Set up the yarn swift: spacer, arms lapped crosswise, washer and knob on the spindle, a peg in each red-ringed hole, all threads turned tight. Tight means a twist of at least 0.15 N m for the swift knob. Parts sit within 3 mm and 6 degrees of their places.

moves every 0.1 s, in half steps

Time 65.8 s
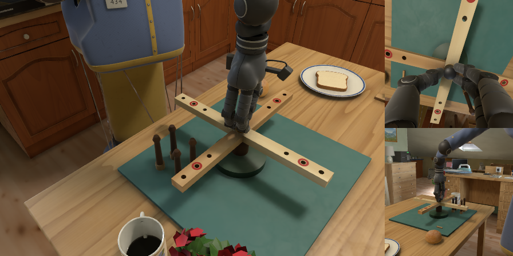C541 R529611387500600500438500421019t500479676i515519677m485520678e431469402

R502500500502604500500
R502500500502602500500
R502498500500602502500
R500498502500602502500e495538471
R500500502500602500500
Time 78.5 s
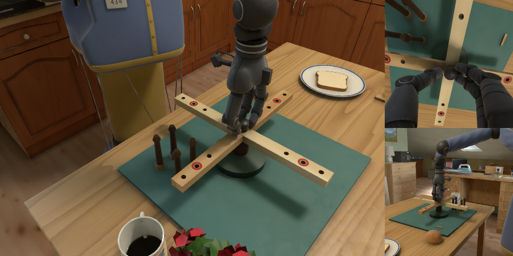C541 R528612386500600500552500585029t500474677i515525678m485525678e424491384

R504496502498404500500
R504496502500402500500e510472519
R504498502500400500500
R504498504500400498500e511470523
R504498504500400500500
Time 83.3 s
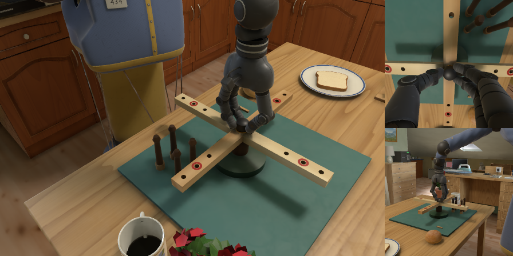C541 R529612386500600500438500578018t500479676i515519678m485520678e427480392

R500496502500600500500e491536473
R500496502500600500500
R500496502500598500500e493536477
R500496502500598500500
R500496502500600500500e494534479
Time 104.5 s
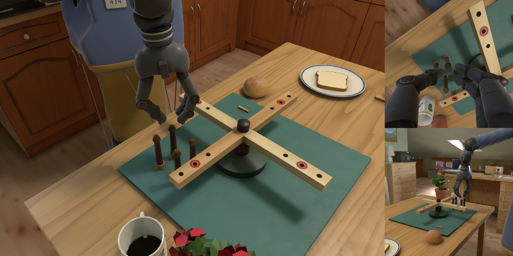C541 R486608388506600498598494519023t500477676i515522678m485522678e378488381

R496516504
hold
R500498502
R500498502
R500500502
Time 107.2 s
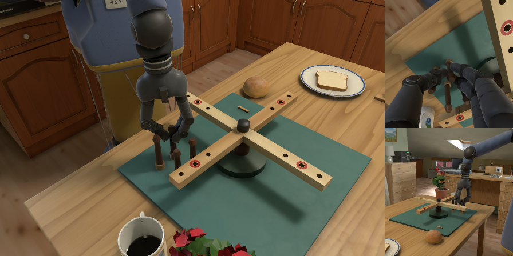C541 R485621389506600498598495519002t500486677i515512678m485510678e380496377

Rt500502499i500498499m500498499
hold
R500492502t500504499i500496499m500496499
R500480502
R502466502i500497499
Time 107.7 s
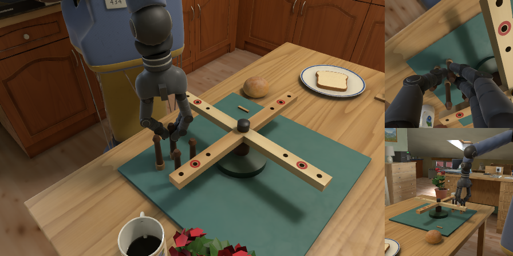C541 R485619389506600498598495519001t500487677i515511678m485509678e380495377

R506454505
R517440508e502470516
R535428514e520460520
R554428522e540462519
R572436526e559466517
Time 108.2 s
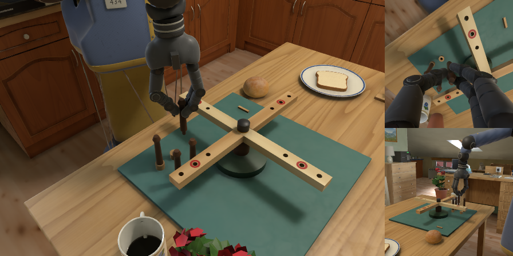C541 R494602392506600498598495519000t500487677i515510678m485509679e384485382

R581448531e571474516
R587454532e575478516
R589462532e579482517
R591468534502500500500e581488515
R591474534e583492517
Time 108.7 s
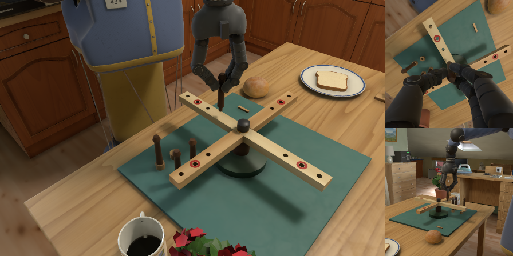C541 R518592400505600499598495519000t500487677i515511678m485509679e406478388

R593478535e584496520
R593482535e584500520
R595488535e586504522
R595494535e586506524
R592500537e586510526
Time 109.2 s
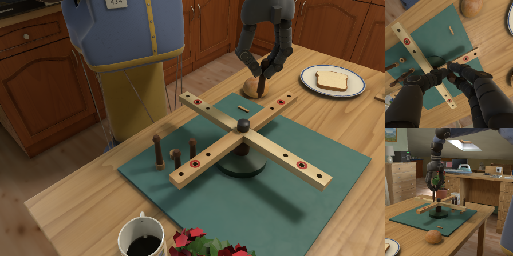C541 R543589409505600499598496519000t500487677i515511678m485509679e431477395

R585506534500500498500e578516523
R571518528e566522518
R548524518
R523526509
R508518505
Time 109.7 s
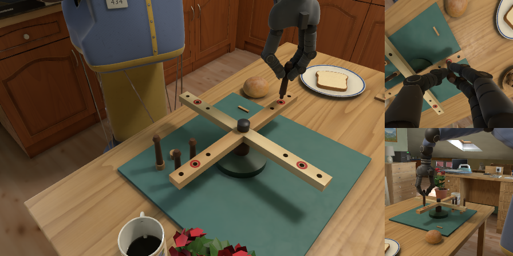C541 R557595413505600499598495519000t500487677i515511678m485509679e447482399

R500508504
hold
hold
hold
R502500498
R500502496
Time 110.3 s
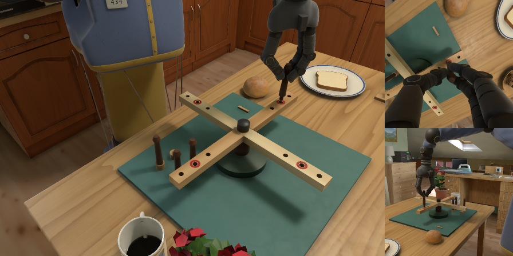C541 R557595413505600499598495519000t500487677i515511678m485509679e447483399

R500504498
R500506500
R500508502
R500508504
R502510502
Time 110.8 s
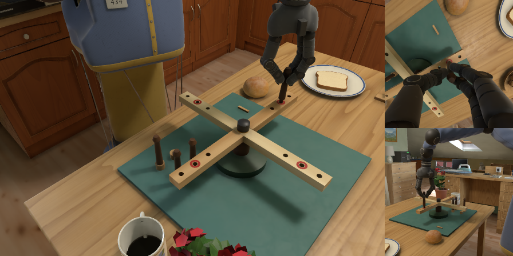C541 R557598413506600499598495519000t500487677i515511678m485509678e447484398

R502510502
R500508502
hold
hold
hold
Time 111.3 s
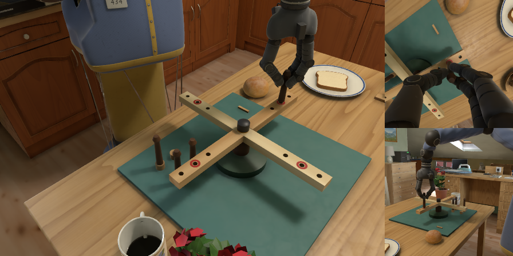C541 R557599413506600499598495519000t500487677i515510678m485509678e447485397

R502500504498500502500
R503502506496500502500
R503506506496500502500
R502508504496500502500
R502508502
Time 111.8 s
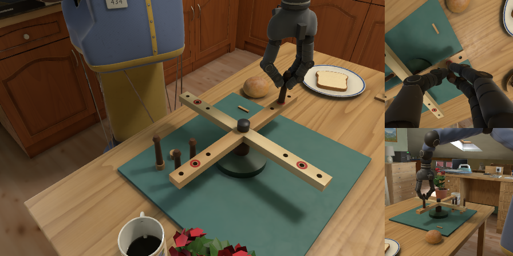C541 R557601413504600496598496519000t500487677i515510678m485509678e449485399

R502508502
R500508502
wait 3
Rt500502499i500499500m500499499
Rt500497499i500504500m500505499
Rt500491500i500510500m500511500
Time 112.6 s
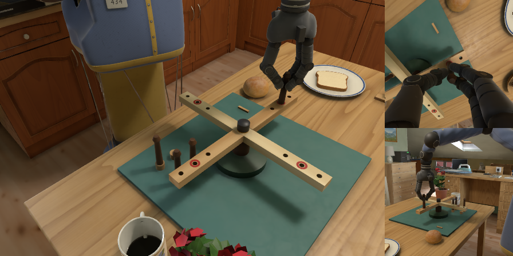C541 R557602413504600496598496519001t500487676i515511678m485509678e450486398

Rt500490500i500511500m500513500
Ri500511501m500512501
Rt500496500i500505500m500506500
Ri500502500m500502500
hold
hold
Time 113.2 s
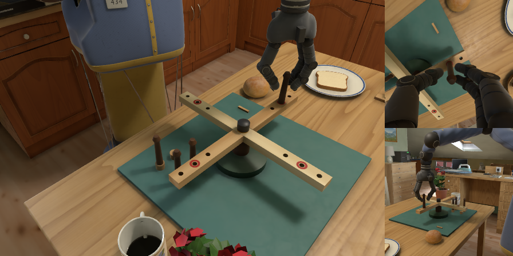C541 R557602413504600496598497519024t500476676i515522678m485523678e450486398

R502494502
R502486502
R502480502
R502472502e501484510
R500462502e498478514
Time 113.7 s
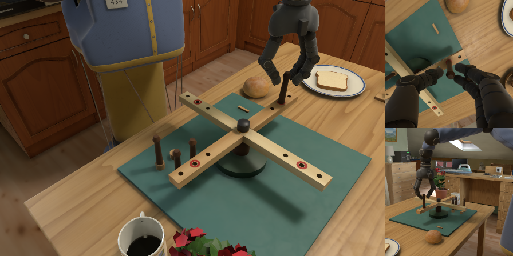C541 R558597413504600496598497519024t500476676i515522678m485523678e449483400

R500460504
R500464504
R500474502
R502486502
hold
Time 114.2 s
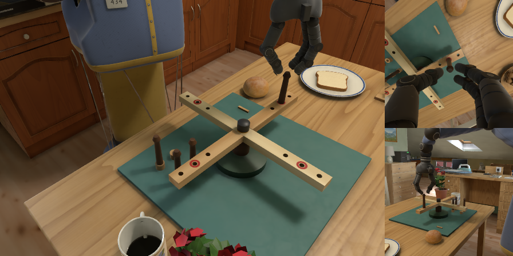C541 R558590413504600496598496519024t500476676i515522678m485523678e448479402

hold
hold
R496486502
R486472496
R459472485
R432482474e438486479
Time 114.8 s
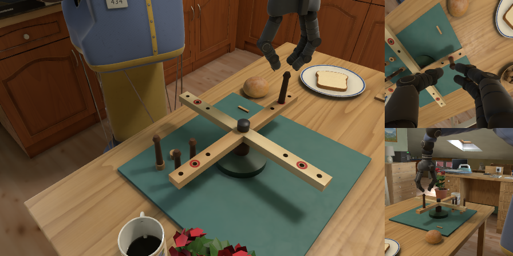C541 R554586412504600496598497519024t500476676i515522678m485523678e443477401

R413494464e419492469
R406502463e410500462
R404510461502500500500e408506461
R404514461e407510465
R404518463e407514467
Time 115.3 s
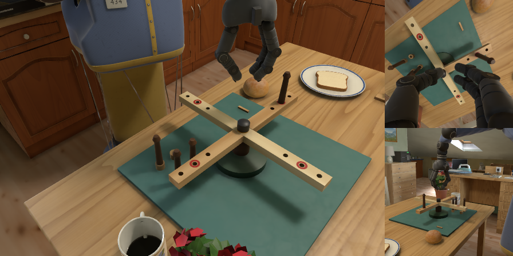C541 R528588401505600497598495519024t500476676i515522678m485523678e417476392

R404520463e409516470
R406522463502500500500e408518474
R406526461e408520476
R406528463e410522480
R408530463e411526482
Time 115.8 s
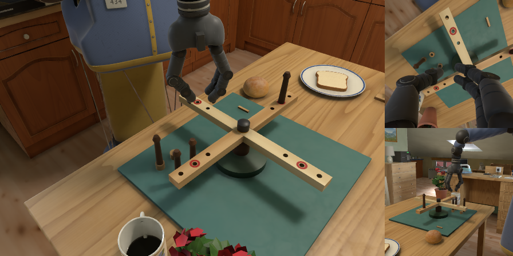C541 R501595390506600498598494519024t500476676i515522678m485523678e391480385

R408534463e413530484
R411538464e417530487
R423542469e429532488
R436540477e443532490
R459534485e465526490
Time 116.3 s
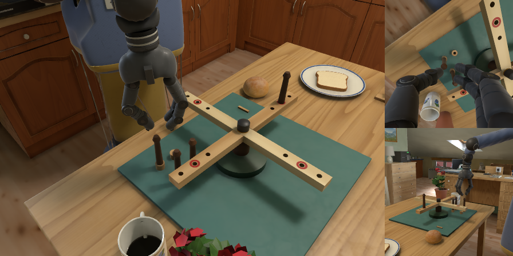C541 R479606381506600498598494519024t500476676i515522678m485523678e370488382

R481526494e483518492
R494516499
hold
hold
hold
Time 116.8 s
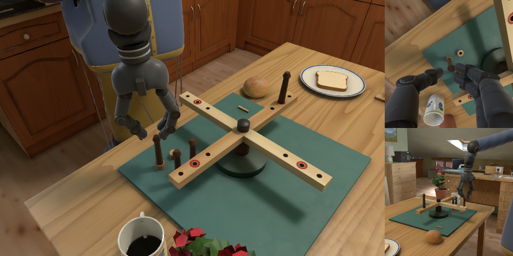C541 R476610380505600498598495519024t500476676i515522678m485523678e368491381

R504512504
R505530507
R504540504
R502538502
R500530504e501518490
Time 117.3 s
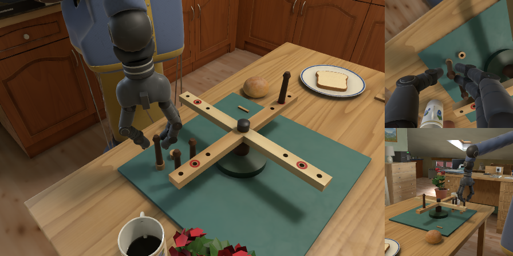C541 R476619380505600498598495519024t500476676i515522678m485523678e370495378

R500518504
hold
hold
hold
Rt500505500i500496500m500495500
hold
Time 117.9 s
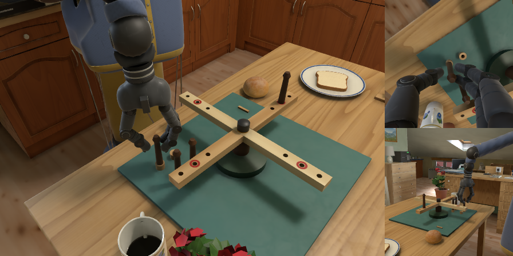C541 R476621380506600498598495519020t500478676i515521678m485521678e370496378

R502498502i500496500
Rt500505500i500495500m500495500
Rt500505500m500495500
Ri500495500m500495500
Rt500505500i500495500m500495500
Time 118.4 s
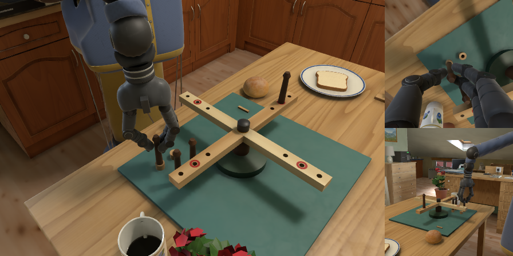C541 R476621380506600498598495519006t500485676i515514678m485514678e371496378

Rt500505500i500495500m500495500
Rt500505500i500495500m500495500
Rt500499500i500495500m500495500
Rt500502499i500499499m500498499
Rt500505498i500497498m500497498
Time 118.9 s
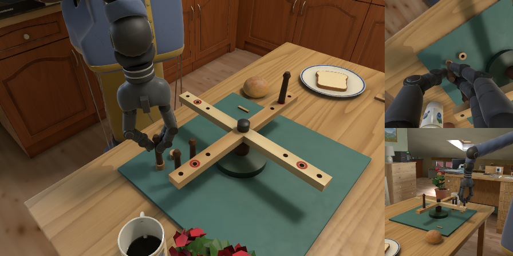C541 R476621380506600498598495519001t500487677i515511678m485510679e370496378

R502492502
R502480502
R502464502
R502452502
R508436501e492468517
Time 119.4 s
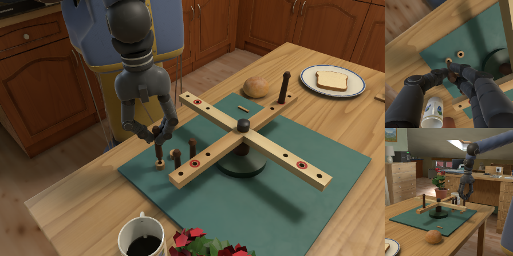C541 R477613380506600498598495519000t500488677i515511678m485511678e369493379

R519420496e502458522
R537412492e518458520
R554418488e538462516
R568430484e555468512
R579440481500500500500e567474510
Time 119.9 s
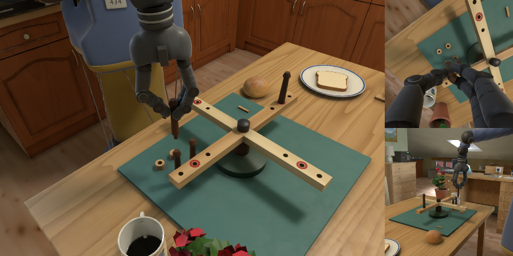C541 R490592376506600498598495519000t500488677i515511678m485511678e377482385

R585452477e576482507
R589464476e584490505
R593474476e588496506
R595478475500500498500e592500506
R597486475e594506507
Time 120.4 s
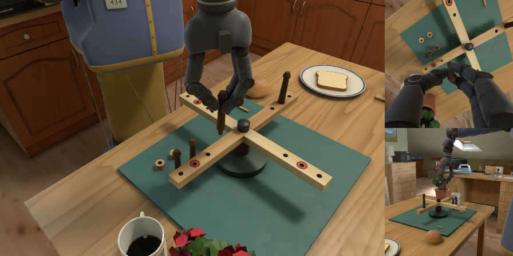C541 R515584368505600499598495519000t500488677i515511678m485511678e401478388

R597492475e596512507
R595500475e598516507
R595506475e600522509
R595512476e601528513
R593518476e601534515
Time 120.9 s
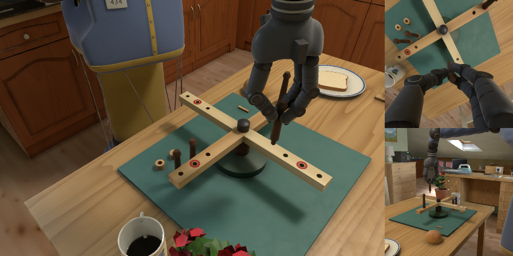C541 R542586361505600499598495519000t500488677i515511678m485511678e429482391

R583526477e591538512
R568532482e576538508
R546534489
R521530494
R506522501
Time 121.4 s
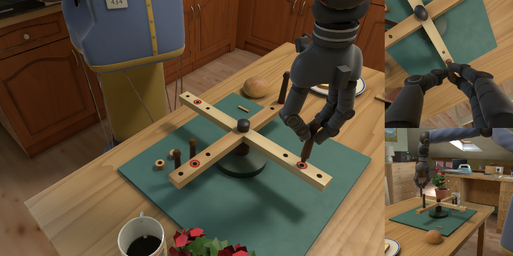C541 R555594357506600499598495519000t500488677i515511678m485511678e446490394

hold
hold
hold
hold
R500500500
R498502500
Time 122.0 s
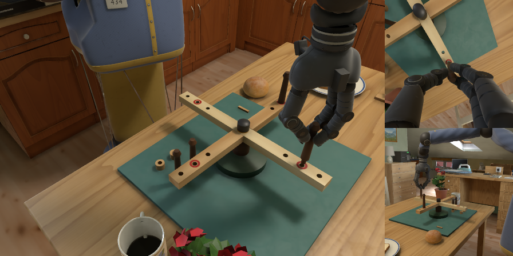C541 R555595357506600499598494519000t500488677i515511678m485511678e446491393

R498504502
R500504502
R502506502
R502506504
R502510504
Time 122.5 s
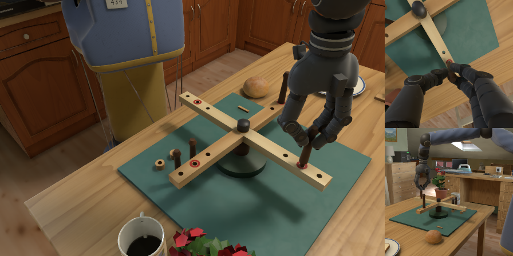C541 R555597356506600499598494519000t500489677i515511678m485511678e445492392

R500512502
R500510502
hold
hold
hold
R502502502
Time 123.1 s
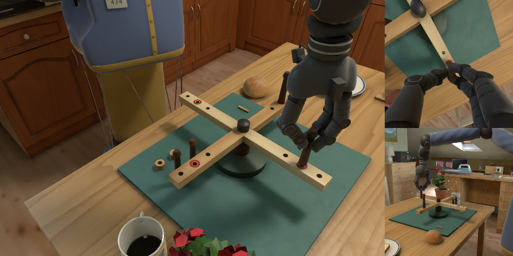C541 R555599356506600499598494519000t500489677i515511678m485510678e445493392

R502504502500500502500
R502508504
R502510504
R500510502
R500512502
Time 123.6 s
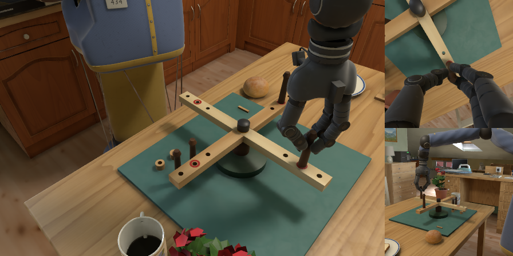C541 R555600356506600499598495519000t500489677i515511678m485510678e446494392

R502510502
R502506502
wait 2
Rt500502499i500499500m500499500
Rt500496499i500504500m500504500
Rt500490500i500509501m500510501
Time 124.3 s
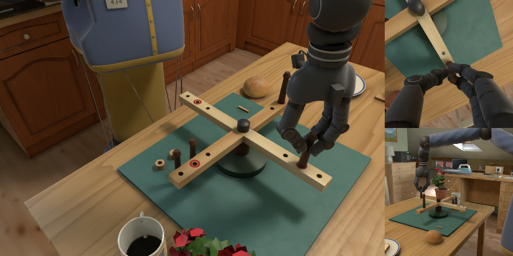C541 R555601356506600499598495519000t500488676i515511677m485510678e446494391

Rt500488500i500511500m500512500
Ri500510501m500511501
Ri500505500m500505500
Rt500499500
hold
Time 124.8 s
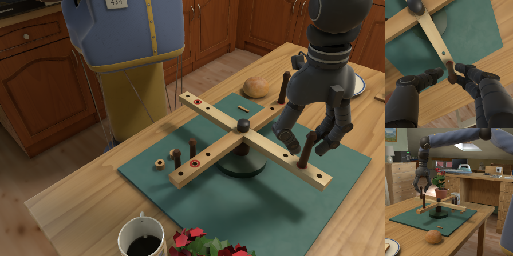C541 R555602356505600499598495519024t500476676i515522678m485522678e446494391

R502496502
R504494502
R504486502
R504480502
R502472504
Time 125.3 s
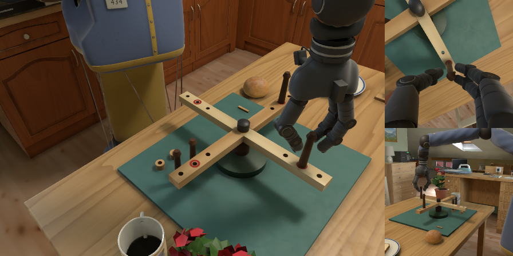C541 R556599356505600499598495519024t500476676i515522678m485522678e447493392

R502464504
R500460502
R500462502e512484515
R502472502
hold
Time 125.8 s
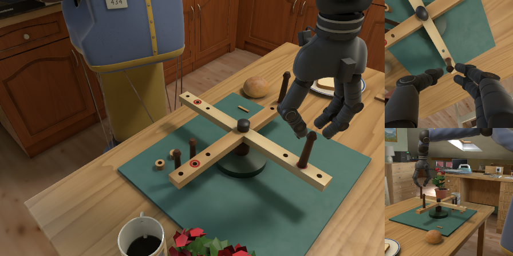C541 R556590356506600498598495519024t500476676i515522678m485522678e447488395

hold
hold
hold
R493482505
R483468506
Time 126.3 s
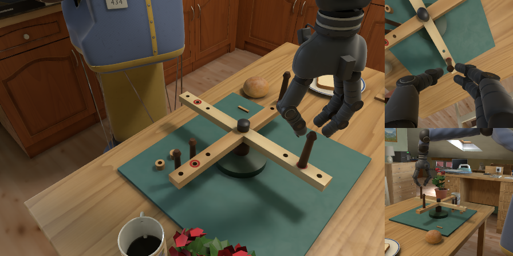C541 R555588356505600498598495519024t500476676i515522678m485522678e446488395

R454470511500492500500
R424484514500484500500
R404500515500476500500e406476475
R397510517500470500500e402480477
R395518518500468502500e402488477
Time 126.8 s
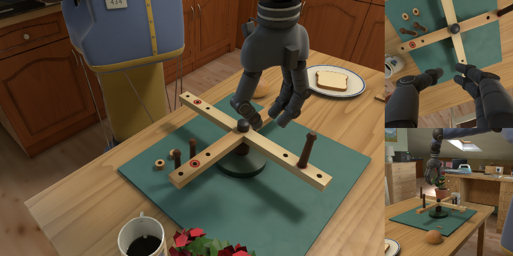C541 R531588360506600499592495539024t500477676i515522678m485522678e424480391

R397526519502468502500e406498477
R401530517502468500500e407500482
R399534517500468500500
R401538517500472500500
R403544517500476502500
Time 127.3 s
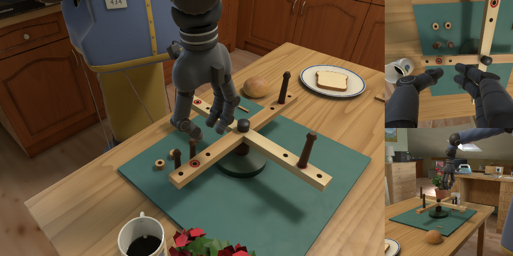C541 R503598364507600500577495563024t500477676i515522678m485522678e396480386

R414550514502484502500e429518486
R428550514502492502500e441520487
R453544511500496502500e463522488
R477534507e483520488
R494516503
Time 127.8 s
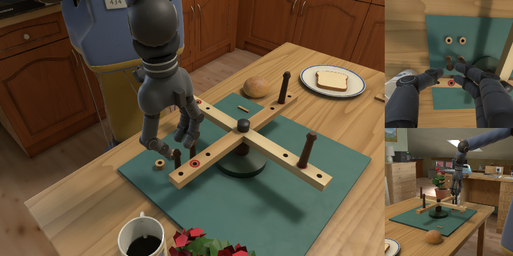C541 R489610367506600501573495568024t500477676i515522678m485522678e383484383

hold
hold
R500514504
R500532504
R500540502
